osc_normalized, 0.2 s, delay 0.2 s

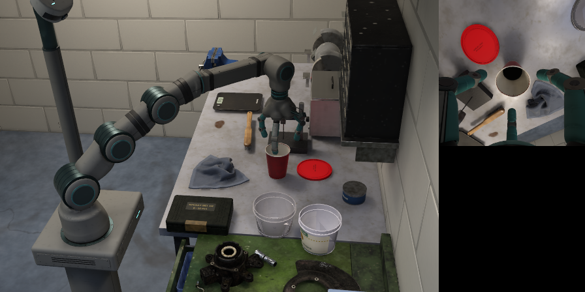R 626 420 158, 0 0 -100, -92 -39 0, 117, tips 0 -68 178, 59 34 179, -59 34 179. Camera 729 -1284 1236, -16 83 -54, 99 16 -5

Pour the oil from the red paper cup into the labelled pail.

[-0.006, 0.003, -0.009, 0.000, 0.000, 0.000, -0.18, 0.000, 0.038, 0.000, -0.028, -0.016, 0.000, 0.033, -0.021, 0.000]
